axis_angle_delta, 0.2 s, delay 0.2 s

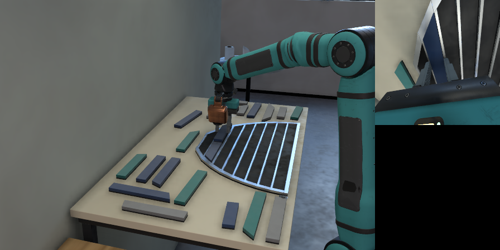R 597 -298 839, 0 1 -100, -99 -14 0, 32. Camera 70 1096 1449, 41 -84 -37, -90 -44 -1

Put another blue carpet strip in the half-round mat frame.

position: -0.1 0.1 -0.4; gripper: 0.0
